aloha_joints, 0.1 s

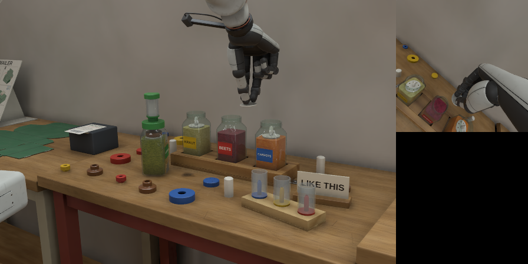R joints 52 30 82 28 46 -78, 587 -495 201, 8 -3 -100, 97 -21 8, 0, tips 21 55 177, 34 74 178, 9 76 178, -14 58 88, -30 57 80. Torso joints 517. Base. Camera -568 -695 393, 93 27 -24, 27 -96 -3
[0.909, 0.527, 1.439, 0.494, 0.810, -1.354, 0.00, 0.021, 0.055, 0.177, 0.034, 0.074, 0.178, 0.009, 0.076, 0.178, -0.014, 0.058, 0.088, -0.030, 0.057, 0.080, 0.517, 0.000, 0.000, 0.000]

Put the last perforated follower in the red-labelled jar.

[0.930, 0.526, 1.428, 0.504, 0.961, -1.558, 0.00, 0.022, 0.059, 0.176, 0.033, 0.071, 0.177, 0.009, 0.075, 0.178, -0.014, 0.058, 0.087, -0.030, 0.057, 0.080, 0.517, 0.000, 0.000, 0.000]
